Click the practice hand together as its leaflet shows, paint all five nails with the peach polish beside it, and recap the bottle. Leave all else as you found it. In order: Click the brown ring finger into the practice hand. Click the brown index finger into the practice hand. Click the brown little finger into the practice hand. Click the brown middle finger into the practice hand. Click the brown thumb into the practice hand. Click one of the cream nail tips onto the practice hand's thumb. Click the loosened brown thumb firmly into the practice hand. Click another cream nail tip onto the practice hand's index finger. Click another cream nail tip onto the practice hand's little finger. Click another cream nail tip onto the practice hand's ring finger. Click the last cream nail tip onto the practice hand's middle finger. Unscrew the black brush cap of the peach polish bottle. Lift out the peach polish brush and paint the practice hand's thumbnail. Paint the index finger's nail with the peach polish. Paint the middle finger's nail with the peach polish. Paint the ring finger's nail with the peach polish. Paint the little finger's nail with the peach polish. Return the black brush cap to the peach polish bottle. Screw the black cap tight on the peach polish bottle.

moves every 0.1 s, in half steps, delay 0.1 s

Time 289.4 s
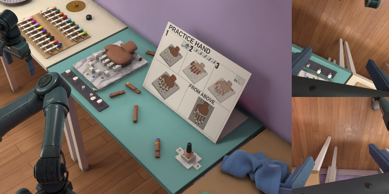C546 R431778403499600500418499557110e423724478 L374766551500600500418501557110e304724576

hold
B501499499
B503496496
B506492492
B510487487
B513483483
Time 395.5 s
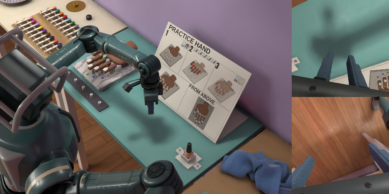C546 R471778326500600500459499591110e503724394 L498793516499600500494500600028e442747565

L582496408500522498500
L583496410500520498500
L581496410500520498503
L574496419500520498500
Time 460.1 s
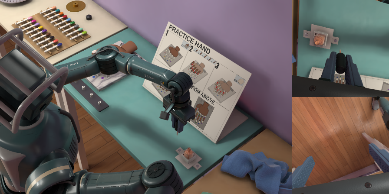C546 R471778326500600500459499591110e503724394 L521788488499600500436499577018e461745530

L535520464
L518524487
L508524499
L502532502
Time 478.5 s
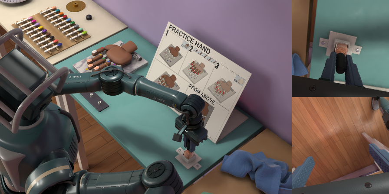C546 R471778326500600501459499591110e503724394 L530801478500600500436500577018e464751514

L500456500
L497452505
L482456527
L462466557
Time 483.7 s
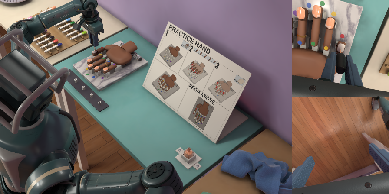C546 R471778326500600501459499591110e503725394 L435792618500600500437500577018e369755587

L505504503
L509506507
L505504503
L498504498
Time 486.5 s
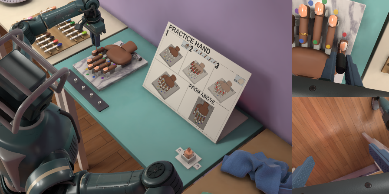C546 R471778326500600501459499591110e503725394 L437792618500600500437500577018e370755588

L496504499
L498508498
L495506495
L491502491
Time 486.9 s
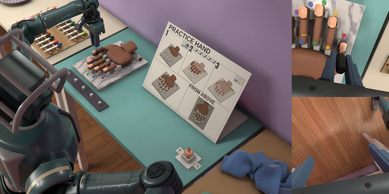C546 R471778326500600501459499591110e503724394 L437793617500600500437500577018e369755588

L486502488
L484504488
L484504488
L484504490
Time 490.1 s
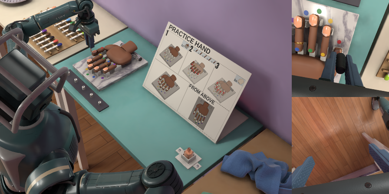C546 R471778326500600501459499591110e503724394 L431792616500600500437500577018e364754586

L524482512
hold
hold
L500500500
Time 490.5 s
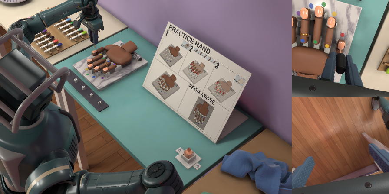C546 R471778326500600501459499591110e503724394 L435789618500600500437500577018e370753588

hold
hold
hold
hold
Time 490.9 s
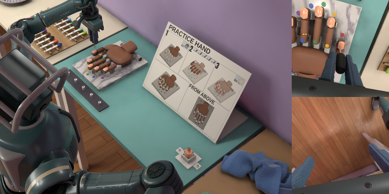C546 R471778326500600501459499591110e503724394 L435789618500600500437500577018e370753588

hold
hold
hold
hold
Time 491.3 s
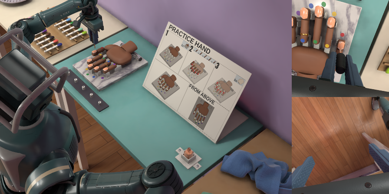C546 R471778326500600501459499591110e503724394 L435789618500600500437500577018e370753588

hold
hold
hold
hold
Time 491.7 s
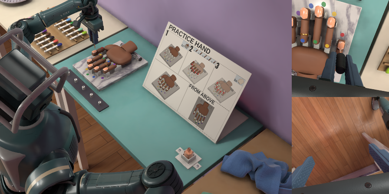C546 R471778326500600501459499591110e503724394 L435789618500600500437500577018e370753588

hold
hold
hold
hold
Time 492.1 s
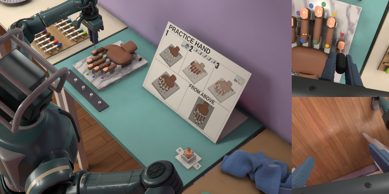C546 R471778326500600501459499591110e503724394 L435789618500600500437500577018e370753588

hold
hold
hold
L517496477
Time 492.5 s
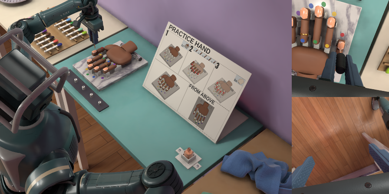C546 R471778326500600501459499591110e503724394 L435789618500600500437500577018e370753588

L536494448
L558494418
L571498398
L577500388
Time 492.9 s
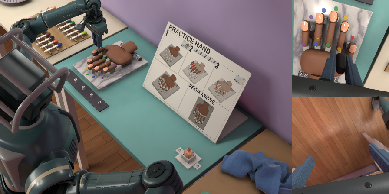C546 R471778326500600501459499591110e503724394 L442788608500600500437500577018e373753588

L579500386
L579500386e576492504
L579500384e579484500
L579500384e590486494
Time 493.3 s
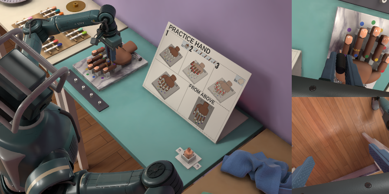C546 R471778326500600500459499591110e503724394 L458788585499600500437499577018e386752589

L579500386500500498500
L579500386
L579500386
L579500386
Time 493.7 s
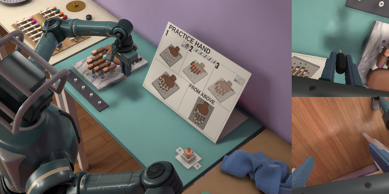C546 R471778326500600500459499591110e502725394 L474788561500600500437499577018e406750587

L579500386
L579500386
L579500386
L579500388
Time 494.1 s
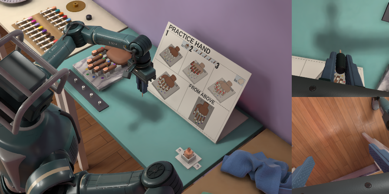C546 R471778326500600500459499591110e502725394 L490788536499600500437499577018e429749576

L579500386
L579500386
L579500386
L579500388
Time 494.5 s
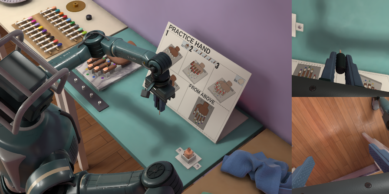C546 R471778326500600500459499591110e502725394 L506788512499600500437499577018e449747557

L580500390
L575500397
L566502408
L548510434
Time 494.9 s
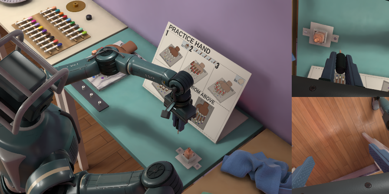C546 R471778326500600500459499591110e502725394 L522788489499600500436499577018e461746530

L532520458
L518526483
L508526497
L502530502
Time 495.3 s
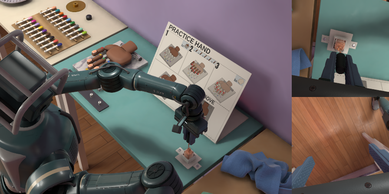C546 R471778326500600500459499591110e502725394 L529791478499600500437500577018e464747513

L500538502
L500538500
L500532500
L500516500
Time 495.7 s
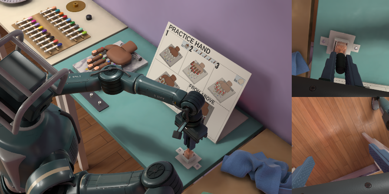C546 R471778326500600501459499591110e502725394 L529799478500600500437500577018e464751515

L500506500
hold
hold
hold
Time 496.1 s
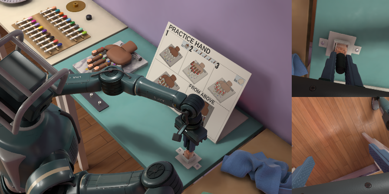C546 R471778326500600501459499591110e502725394 L529801478500600500437500577018e464752515

hold
hold
hold
L500486500
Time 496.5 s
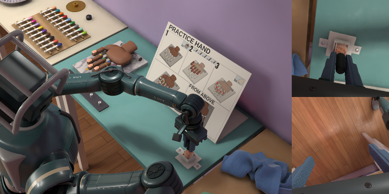C546 R471778326500600501459499591110e502725394 L529801478500600500437500577018e464752515

L500472502
L500456500
L497450505
L482456527
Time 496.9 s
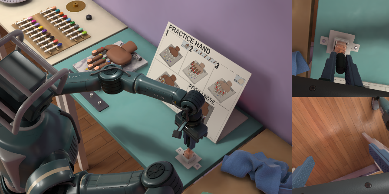C546 R471778326500600501459499591110e502725394 L529796479500600500437500577018e464749514

L462468557
L443482586
L427492603
L421498612
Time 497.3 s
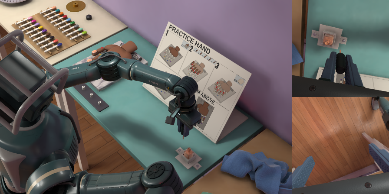C546 R471778326500600501459499591110e502725394 L523788489501600500437500577018e461746531

L419500614
L421502614
L421502614
L421500614
